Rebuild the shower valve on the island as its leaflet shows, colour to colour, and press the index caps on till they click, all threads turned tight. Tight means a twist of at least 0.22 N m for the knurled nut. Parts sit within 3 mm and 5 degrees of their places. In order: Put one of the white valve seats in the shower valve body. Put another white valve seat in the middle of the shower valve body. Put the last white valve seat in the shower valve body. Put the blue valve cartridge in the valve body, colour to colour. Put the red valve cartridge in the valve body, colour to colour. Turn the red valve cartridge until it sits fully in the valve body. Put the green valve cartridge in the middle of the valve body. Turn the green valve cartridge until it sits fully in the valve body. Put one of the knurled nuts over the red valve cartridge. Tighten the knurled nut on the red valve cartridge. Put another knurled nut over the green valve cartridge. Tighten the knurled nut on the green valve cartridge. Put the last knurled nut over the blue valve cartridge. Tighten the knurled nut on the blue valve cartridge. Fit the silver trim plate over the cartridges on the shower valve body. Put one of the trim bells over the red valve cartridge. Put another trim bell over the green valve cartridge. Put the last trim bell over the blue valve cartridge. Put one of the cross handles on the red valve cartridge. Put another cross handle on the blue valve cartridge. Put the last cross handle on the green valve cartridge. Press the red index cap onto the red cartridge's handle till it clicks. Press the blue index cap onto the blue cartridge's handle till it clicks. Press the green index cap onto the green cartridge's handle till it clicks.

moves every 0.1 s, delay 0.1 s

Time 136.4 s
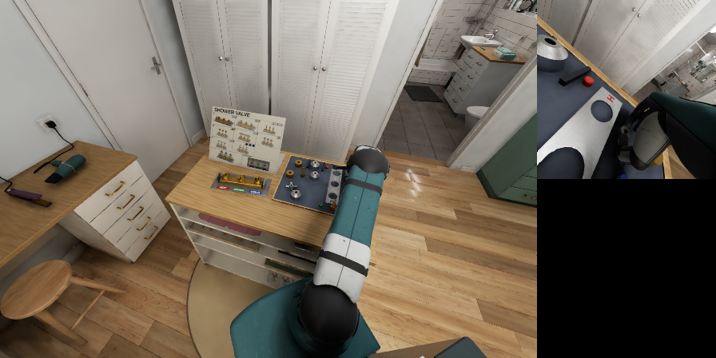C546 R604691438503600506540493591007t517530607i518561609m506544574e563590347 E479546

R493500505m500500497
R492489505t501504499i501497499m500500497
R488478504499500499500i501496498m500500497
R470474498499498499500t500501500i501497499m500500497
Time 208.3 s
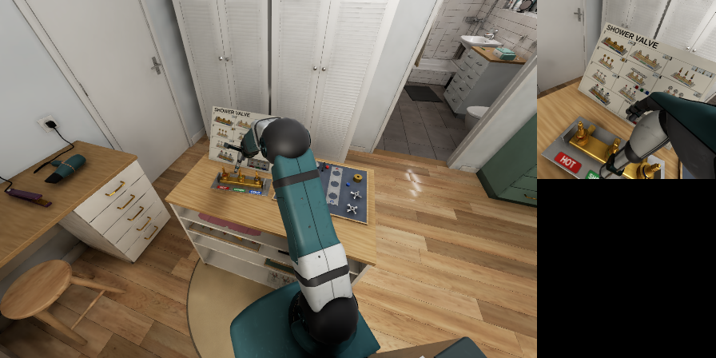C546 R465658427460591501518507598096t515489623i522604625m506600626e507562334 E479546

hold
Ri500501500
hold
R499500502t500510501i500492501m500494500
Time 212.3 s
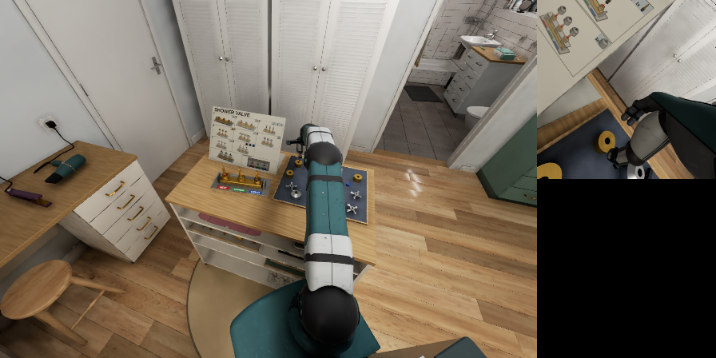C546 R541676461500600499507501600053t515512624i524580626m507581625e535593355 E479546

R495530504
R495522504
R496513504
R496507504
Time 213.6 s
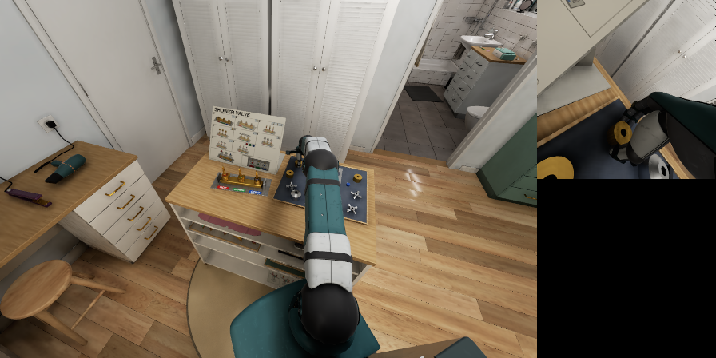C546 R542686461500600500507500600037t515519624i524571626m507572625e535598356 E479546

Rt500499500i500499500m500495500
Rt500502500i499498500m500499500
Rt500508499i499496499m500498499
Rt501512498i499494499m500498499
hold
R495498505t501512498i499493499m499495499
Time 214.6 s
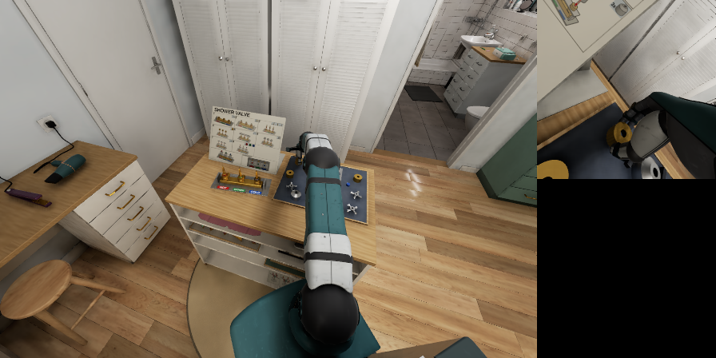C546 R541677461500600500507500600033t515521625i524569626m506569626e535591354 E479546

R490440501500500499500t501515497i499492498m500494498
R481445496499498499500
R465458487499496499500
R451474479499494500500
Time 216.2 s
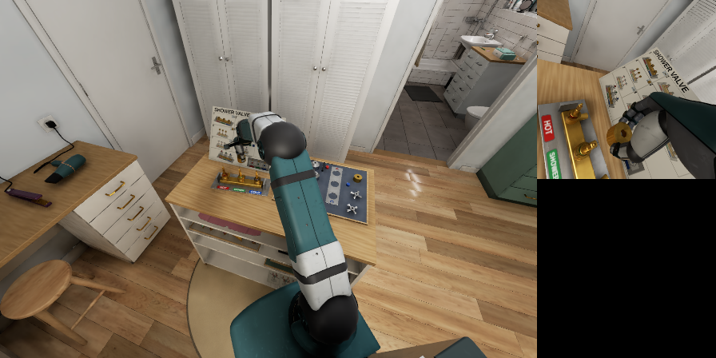C546 R457653431501600499460501592033t515521624i524569625m506569625e502568337 E479546

R453505499500494501500
R468504500500496501500
R484502501
hold
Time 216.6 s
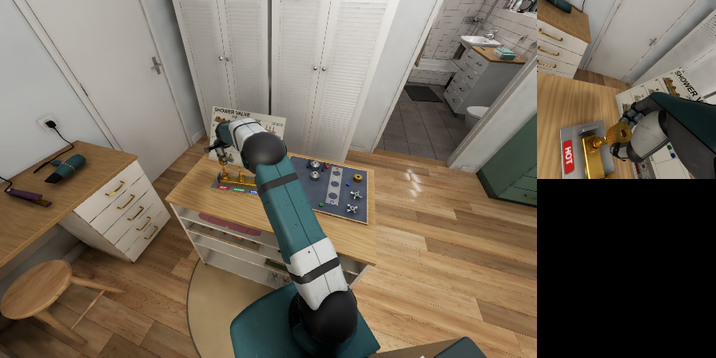C546 R443655430501600499454501589033t515521624i524569625m506569625e495573338 E479546

hold
hold
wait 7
R501501503
R502501503
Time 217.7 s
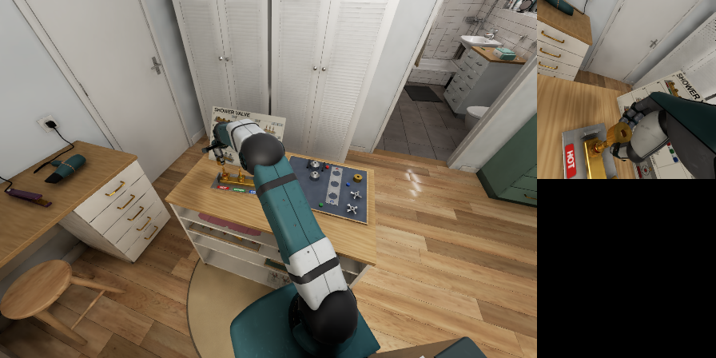C546 R442654430500600499454501589033t515521624i524569625m506569625e495573338 E479546

R503501503
hold
R501501503
hold
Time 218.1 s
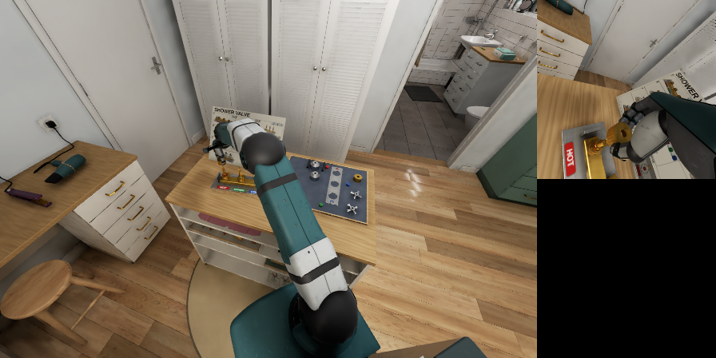C546 R443654430500600500454501589033t515521624i524569625m506569625e496573337 E479546

hold
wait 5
R499511503500499499500
R498520503500498499500
R498523504500498499500
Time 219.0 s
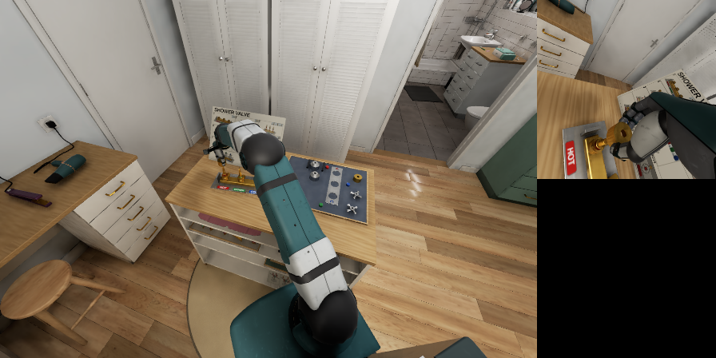C546 R443660430502600500453501588033t515521624i524569625m506569625e495574338 E479546

R499522504
R500523503
R500523503
R500524503
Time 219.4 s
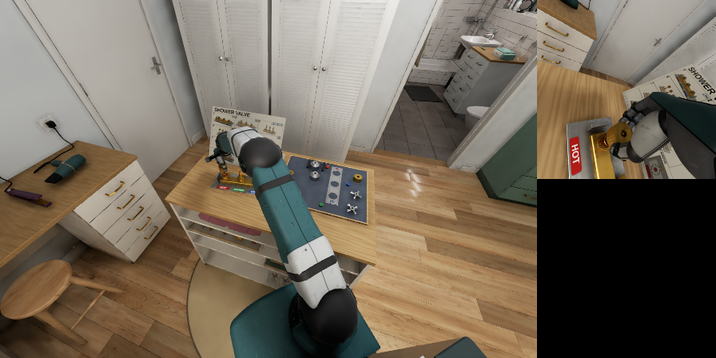C546 R443668430502600500452501588033t515521624i524569625m506569625e494579341 E479546

R500523504
R500520504t500514497
R500514504
R500508503
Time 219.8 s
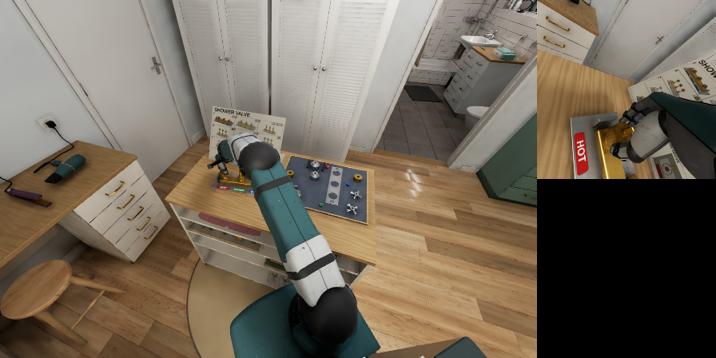C546 R443676430502600500452501588033t514521624i524568625m506569625e493583342 E479546

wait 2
Rt500511498i499494499m500496499
Rt500504500i500498500m500498500
Rt500499500i500501500m500501500
Rt500497500i500503500m500503500
Rt500495500i500505500m500505500
Rt500484499i500519499m500519499
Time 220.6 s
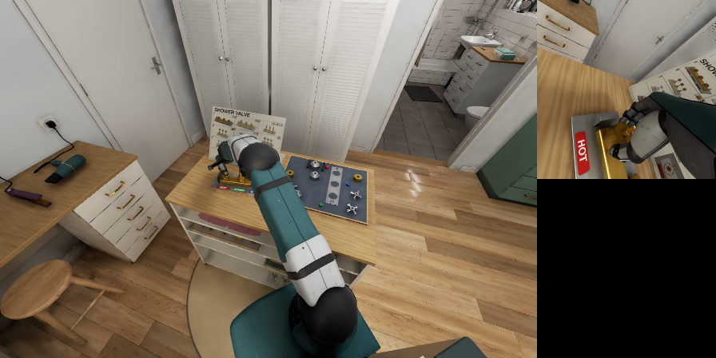C546 R443676430502600500452501588039t514517625i524572626m506572625e493583342 E479546

Rt501488500i500517500m500516500
Ri500511500
Rt501499500
hold
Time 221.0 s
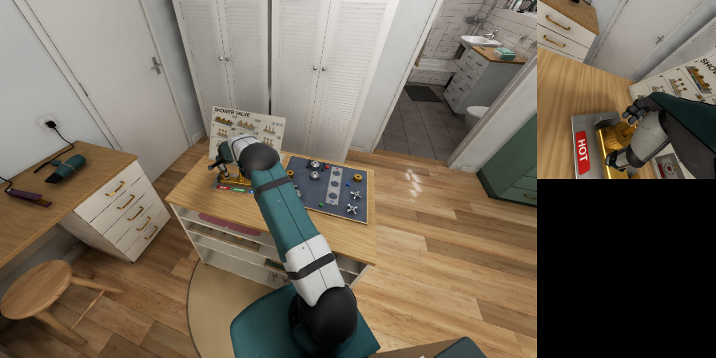C546 R443676430502600500452501588067t515506624i524588626m506587625e493583342 E479546

R500502504
R500503508497501499500
R501504512495502499500
R501505514494502498500
R499505513494502498500
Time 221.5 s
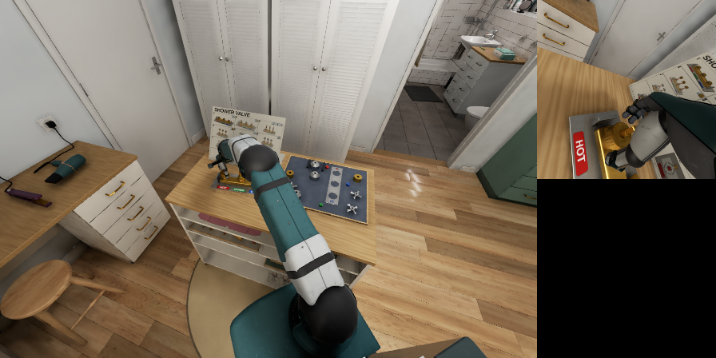C546 R444677433504600494454507589066t515507624i524587626m506587625e493588345 E479546

R493504509496501499500
R487502504499499500500
R484501503500498500500
R484502505500498500500
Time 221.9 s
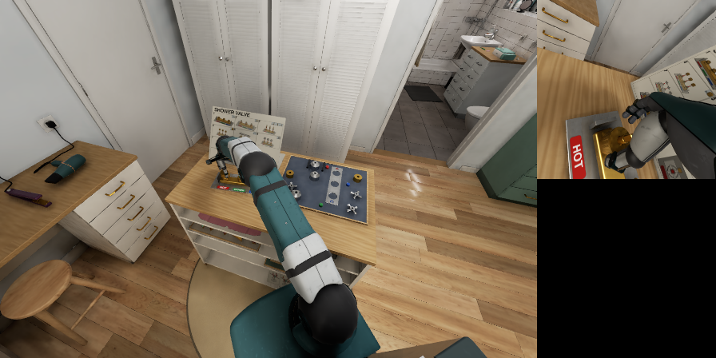C546 R440677433505599490454511588069t514503624i524587626m506587625e490594346 E479546

R485502510500498500500t501504501
R487502513t500506501
R489502516
R492502518t498510501
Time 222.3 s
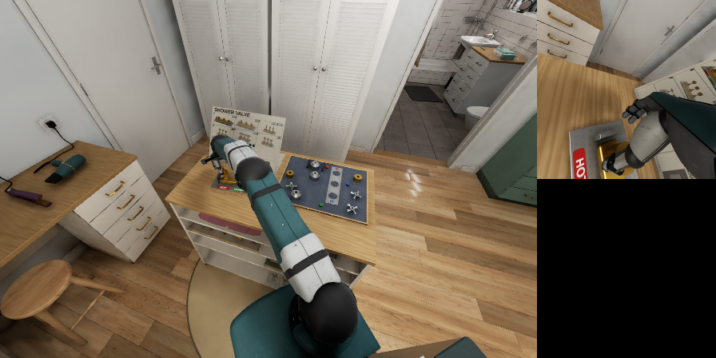C546 R435677436505599490452511587072t519501624i524587626m506587625e488601347 E479546

R495502520t496511500
R499502522500501500500t493510500
R504503522t490507499
R508503521500501500500t488503499
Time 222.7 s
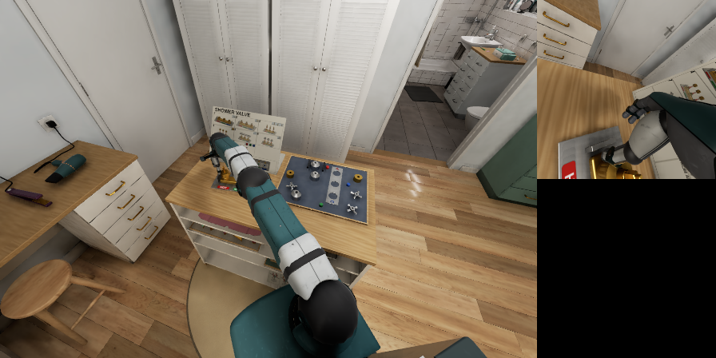C546 R435677441505599490454511588059t523514625i524587626m506587625e489613349 E479546

R511504518500502500500t486497499
R513503515t484490500
R511500512502500501500t484479501
R506498510505500502500t488467501
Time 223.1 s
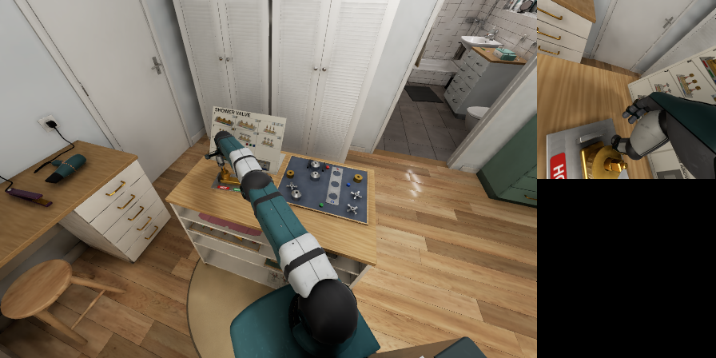C546 R443682439508598484457518589049t506523623i524587626m506587625e491611350 E479546

R498485510t500473499
R503496498t505490500
R503504493t509501501
R500503493t508506502
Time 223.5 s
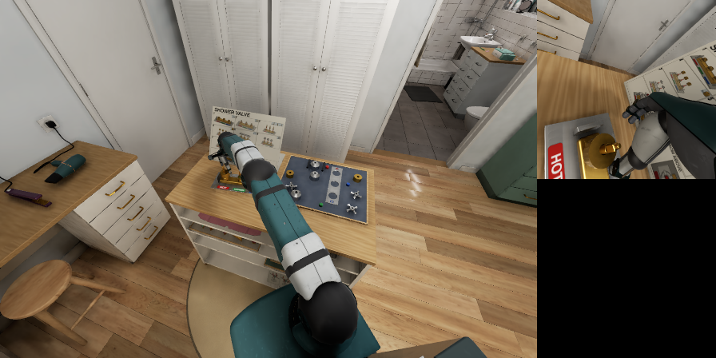C546 R443677440505599491457510590073t508500623i524587626m506587625e492598348 E479546

R496502492499499500500t505506501
R492502492499498500500t505504501
R488502495500497500500t505504500
R486502498t505505500
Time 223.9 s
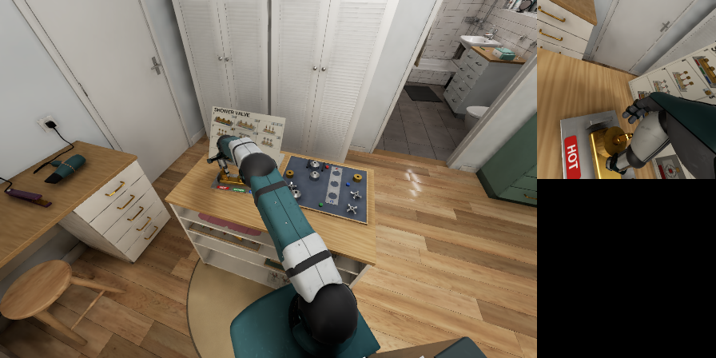C546 R442678434505599491455511589069t513503624i524587626m506587625e491593346 E479546

R485502503499498500500t505506500
R486502508
R488502512500499500500t501506501
R489502515
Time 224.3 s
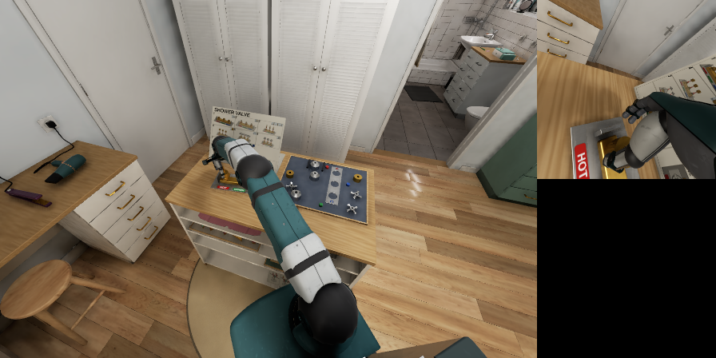C546 R436678434505599491452511587069t519504624i524587626m506587625e489598346 E479546

R491503518t498507501
R493503520t496508500
R497503521t494507500
R502503522500501500500t492505499
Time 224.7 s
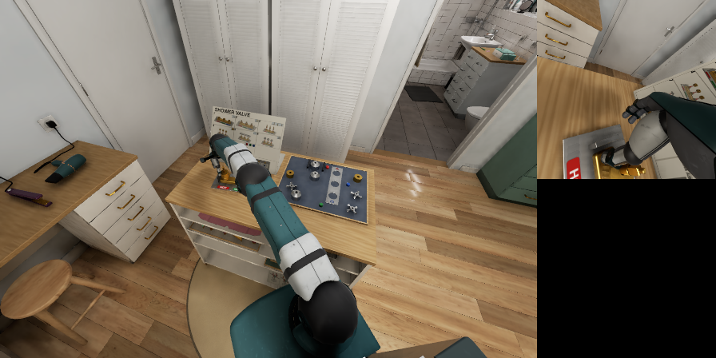C546 R434677439505599491453511587063t523509625i524587626m506587625e488609348 E479546

R507503521500502500500t489502499
R511504520500502500500t487498499
R513504515500502500500t485493500
R512502511t483484500
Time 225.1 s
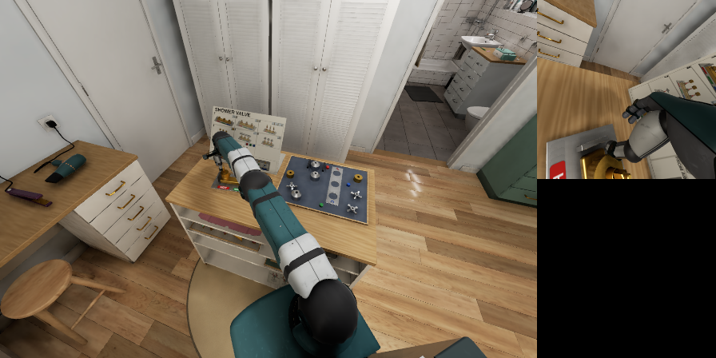C546 R440679442505599488457513589043t519530622i524587626m506587625e491613350 E479546

R508499508503500501500t486473501
R501492508t496472500
R504496499t503487500
R505504494t508499501
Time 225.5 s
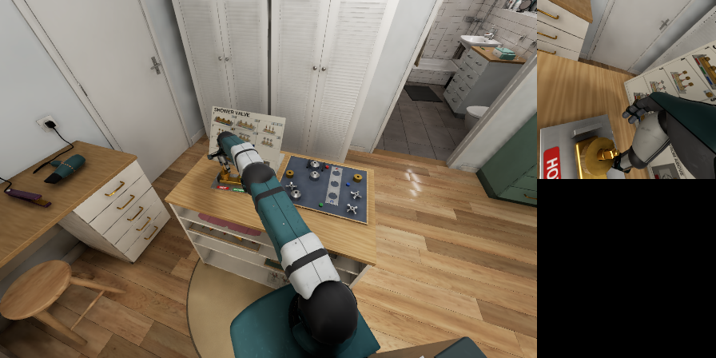C546 R443677441505599491457511590070t505503623i524587626m506587625e493601349 E479546

R501503493t509505501
R497503491499499500500
R493502492499498500500t504504501
R490502494499498500500t504503501
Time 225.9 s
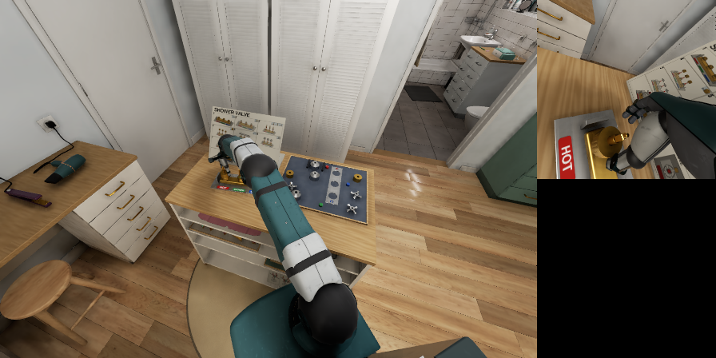C546 R443678436505599491456510589068t512504624i524587626m506587625e492594347 E479546

R492502498t505504501
R496502502500499500500
R499502505t503504500
Rt503505500
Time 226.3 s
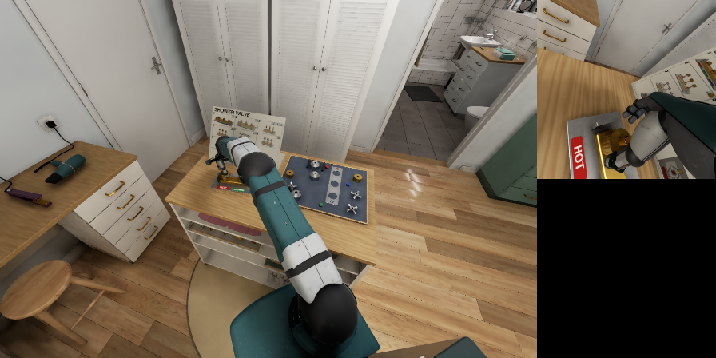C546 R441678433505599491454510588068t515504625i524587626m506587625e491593346 E479546

R498502505
R493502504
R487502504499499500500t502505500
R485502508500498500500t502506500
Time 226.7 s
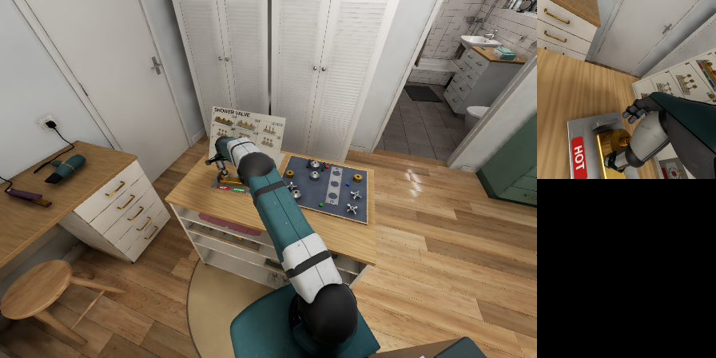C546 R439678433505599490454511588068t516504624i524587626m506587625e490594346 E479546

R486502512t500507500
R488502515
R490503517t497508500
R494503520t495508500
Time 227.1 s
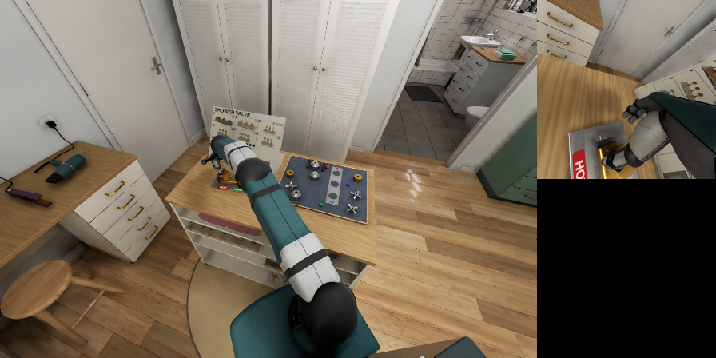C546 R435678436505599491452511587068t520505624i524587626m506587625e488603347 E479546

R497503522t493507500
R502503522500501500500t492504500
R507503522500502500500t489502499
R511504518t487498499
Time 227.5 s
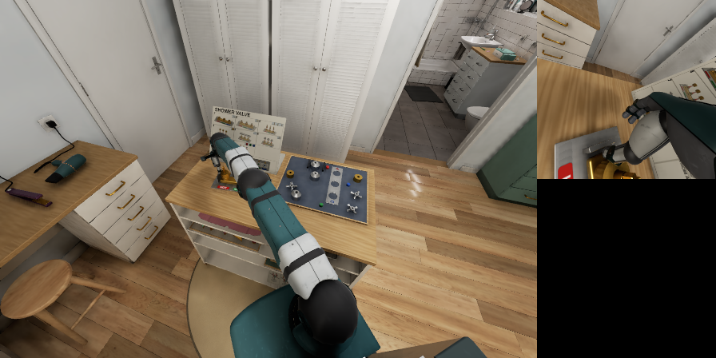C546 R435678441505599491454510588057t523515624i524587626m506587625e489613349 E479546

R514503515500501499500t486492499
R513502511501501500500t486483500
R508498508503501501500t490473501
R502491505t498478500
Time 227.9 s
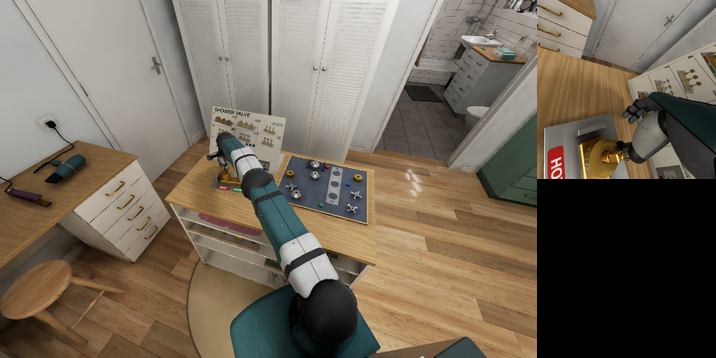C546 R442680441506599488456514589058t507515623i524587626m506587625e491608349 E479546

R505500496t504490500
R504504493t508499501
R500503492t508504501
R495502491500499500500t505505501
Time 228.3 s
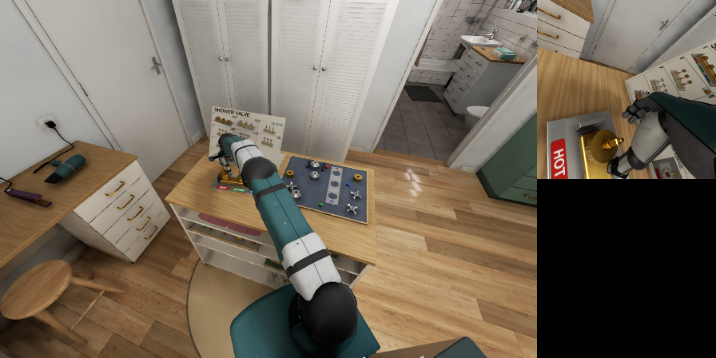C546 R444678438505599490456511589071t511502624i524587626m506587625e492596348 E479546

R492502492499498500500t504504501
R488502495499498500500t504504501
R485502499500498500500t503504501
R484502504500498500500t503505500
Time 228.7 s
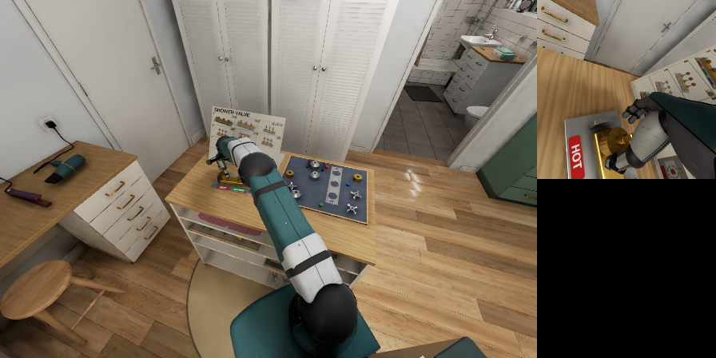C546 R440678433505599490454511588069t514503624i524587626m506587625e490594346 E479546

R485502509500498500500t502506500
R487503513t501507500
R489502516t500508500
R492502519t498509500
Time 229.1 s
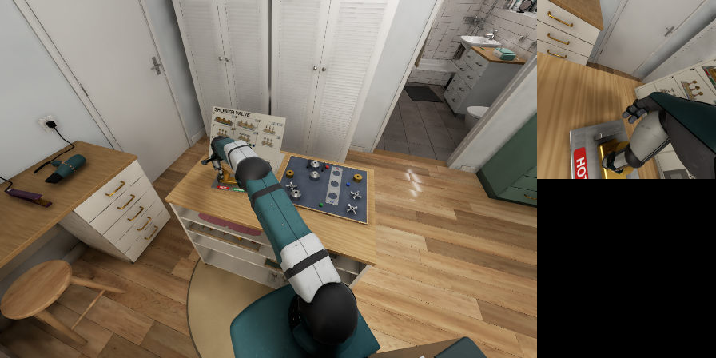C546 R435678435505599491452511587070t519503624i524587626m506587625e488601347 E479546

R495502521t496509500
R500503522500501500500t493507500
R504503522t491505500
R509503521500502500500t488502500
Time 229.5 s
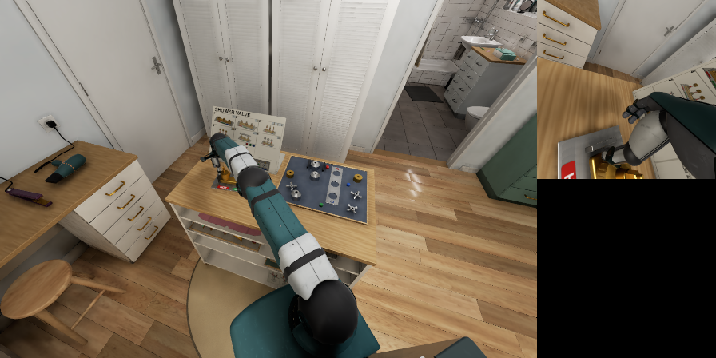C546 R435678440505599491454510588061t524512624i524587626m506587625e489612349 E479546

R513504518t486497500
R514504513500501500500t485490500
R511501508501501500500t486481500
R506496505t494475500
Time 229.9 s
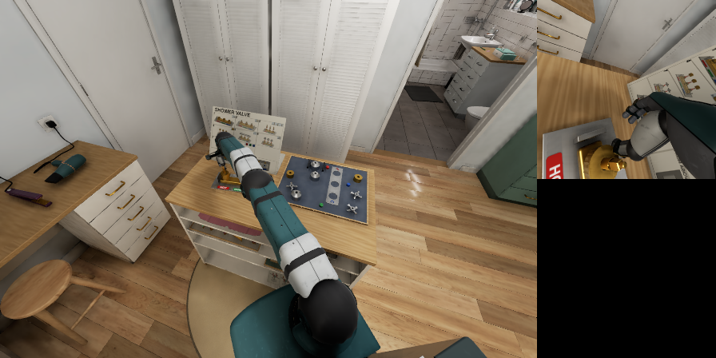C546 R442680441506599488457513589056t508516624i524587626m506587625e491609349 E479546

R504496500t500482499
R505503494t505493500
R502502494t508501501
R498502492500499500500t507505501
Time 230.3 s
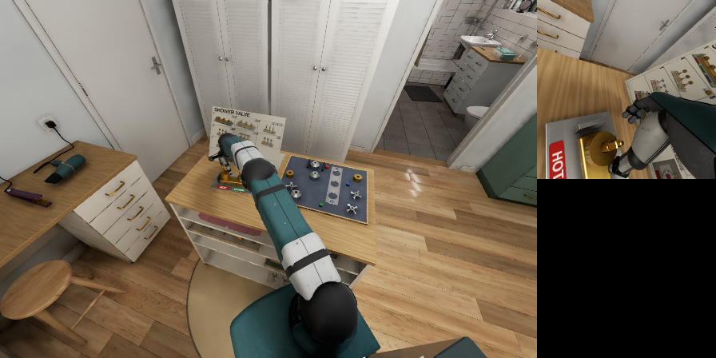C546 R444678439505599490456511589071t509501624i524587626m506587625e492598348 E479546

R494502491
R490502493499498500500t504504501
R487502497499498500500
R485502502500498500500t504504500
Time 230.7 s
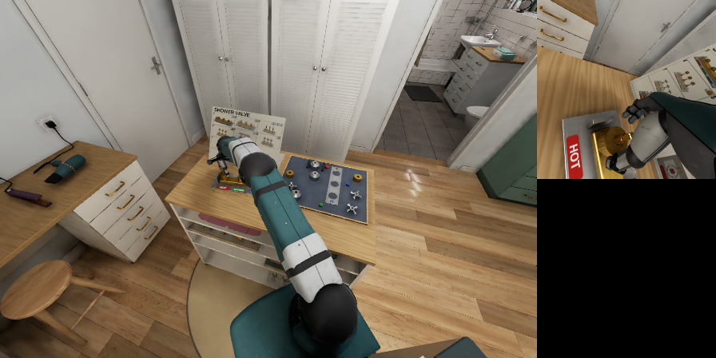C546 R441678434505599490454511588069t513504624i524587626m506587625e491594346 E479546

R484502506500498500500t504505500
R486502510t503507500
R487502515t501508500
R490503518t499509500
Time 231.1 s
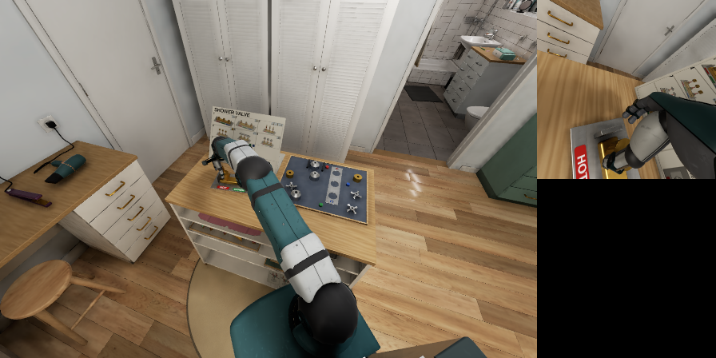C546 R436678434505599490452511587070t519503624i524587626m506587625e489600347 E479546

R493502519t497509500
R497502521t494508500
R501503523500501500500t493505500
R506503522t490503500
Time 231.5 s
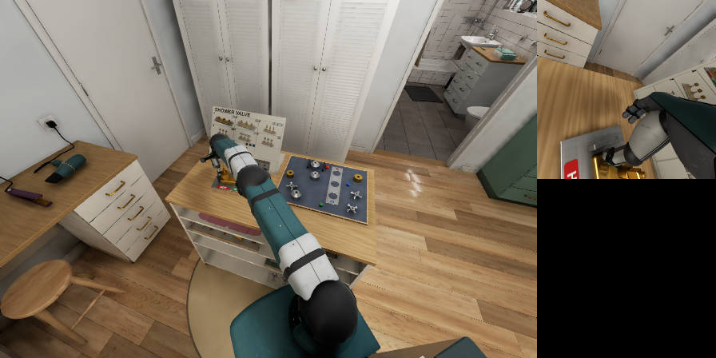C546 R434678439505599490453511588063t524510624i524587626m506587625e489612349 E479546

R511504520500502500500t487500500
R514504515500502500500t486494500
R514503513501501500500t484486500
R513500511503501501500t486474501
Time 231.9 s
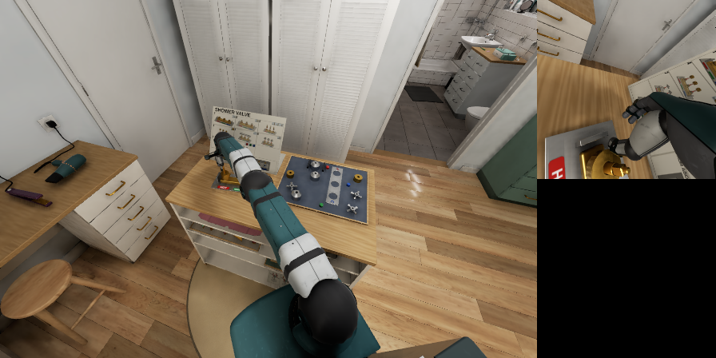C546 R441680441506599487457514589042t515531622i524587626m506587625e492612350 E479546

R509493510505501502500t496471500
R509494498t502485500
R507504486t507499500
R498502482500498500500t508505501
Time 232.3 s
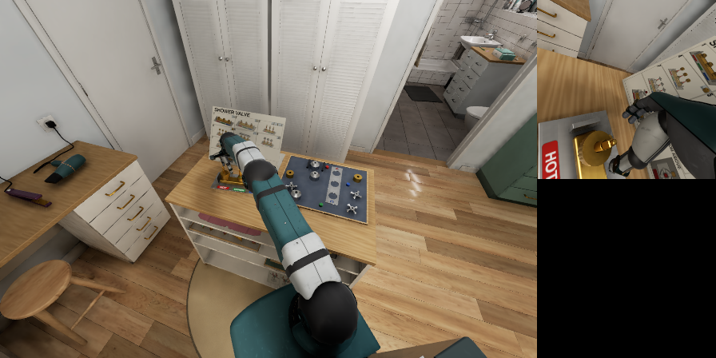C546 R446678440504599491458510590072t508500624i524587626m506587625e493597348 E479546

R491503481499497499500
R492503490
R497503499
hold
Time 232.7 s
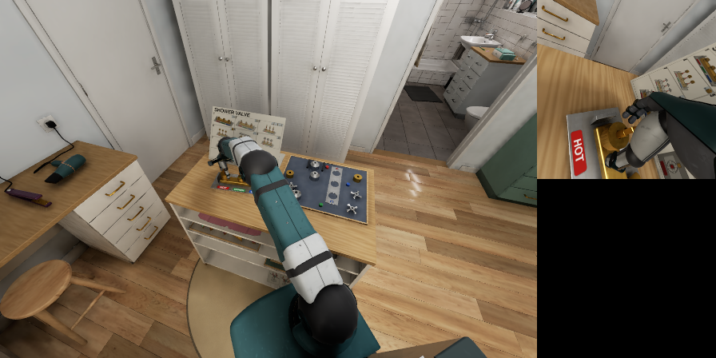C546 R444678433505599490455511589067t514506624i524587626m506587625e492591346 E479546

R499502503500500500500
hold
R499502504
hold
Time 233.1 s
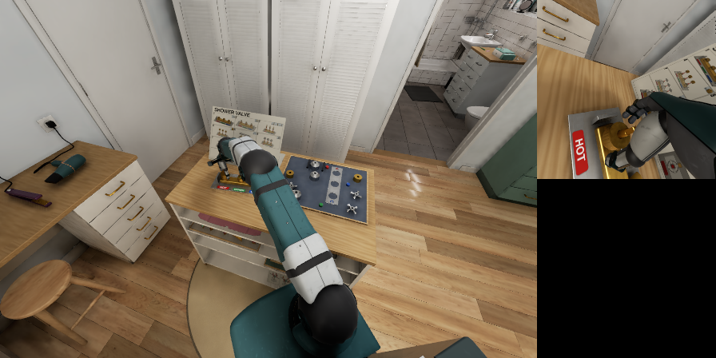C546 R444679432505599491455511589067t514506624i524587626m506587625e492591346 E479546

hold
R498502505
R498503505
hold
hold
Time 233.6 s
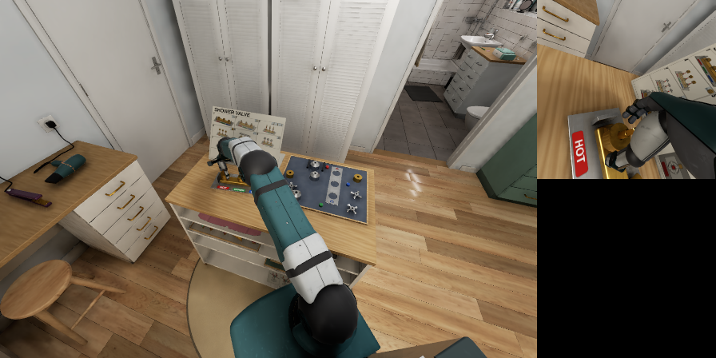C546 R443679433505599490455511589067t514506624i524587626m506587625e492591346 E479546

hold
R498501502497496496500t501504500i500496500m500495500
R498501500494492493500
R497503499492491492500t500504500i500496500m500495500
R497502499493492493500t500504500i500496500m500495500
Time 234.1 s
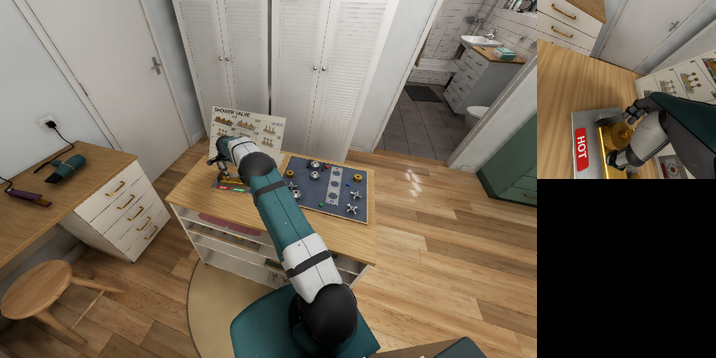C546 R443679431513598486450519584060t515509624i524584626m506583625e491596347 E479546

R498502501495494495500t500504500i500496500
Rt500499500i500501500m500499500
Rt500504500i500498500m500498500
R498502505t500509499i500496499m500495499
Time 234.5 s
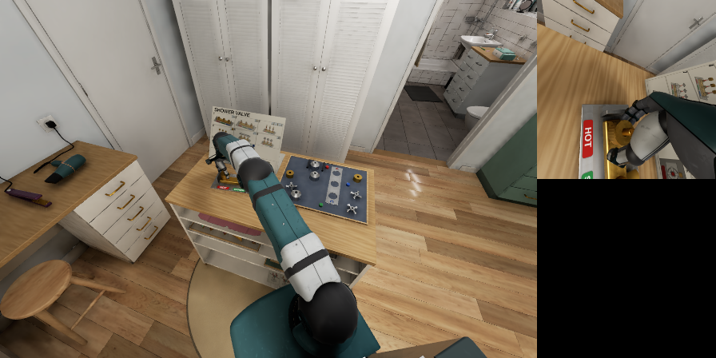C546 R443679430520596481445526579054t515512625i523580626m506580625e490600347 E479546

Rt501514498i500494499m500493498
Rt500499500i500501500m500501500
hold
hold
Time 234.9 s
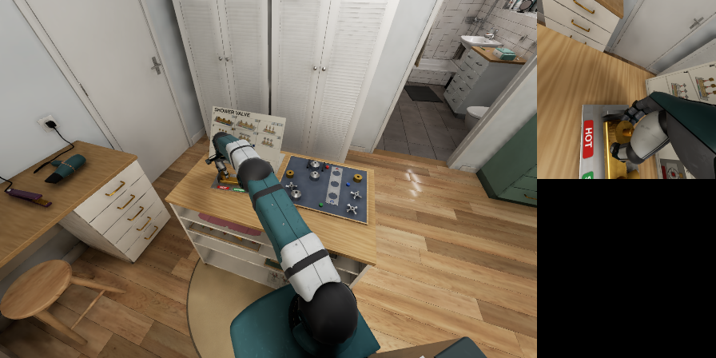C546 R443679430520596481445527579043t515519624i524577625m506576625e490600347 E479546

hold
hold
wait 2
R498502507
hold
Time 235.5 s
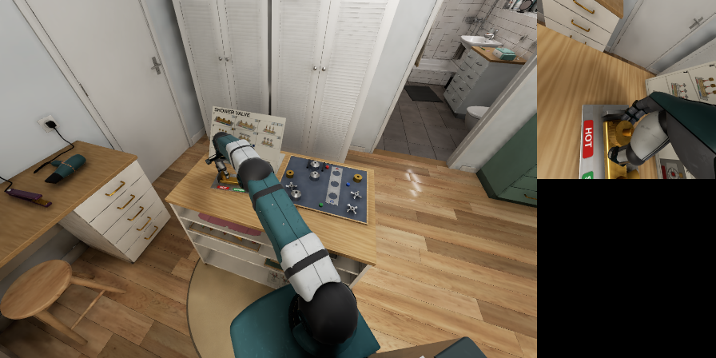C546 R443679430520596481445527580050t515514624i523579625m506579625e490600347 E479546

hold
R498502506
hold
Ri501501500
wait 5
Rt500505500i500495500m500495500
hold
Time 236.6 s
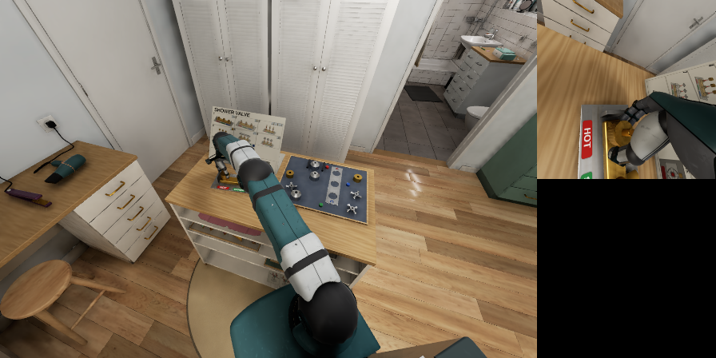C546 R443679430520596481446526580048t515515624i524578625m506578625e490600348 E479546

Rt500505500i500495500m500495500
Rt500504500i500495500m500495500
R498502506t500504500i500495500m500495500
Rt500501500i499500500m500495500
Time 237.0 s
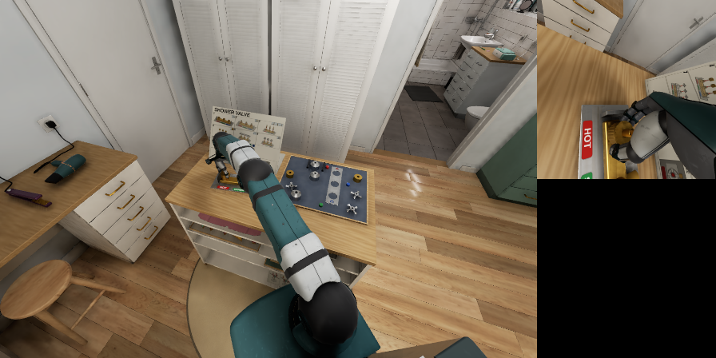C546 R443679430520596481445526580038t515519625i524572626m506571625e490601348 E479546

Rt500504499i499498499m500499499
Rt501513497i499494498m500496498
Rt501518496i499491498m500494497
Rt501516497m500493498
R499501506499504502500t501516497i499491499m500493498
R500501506498512504500
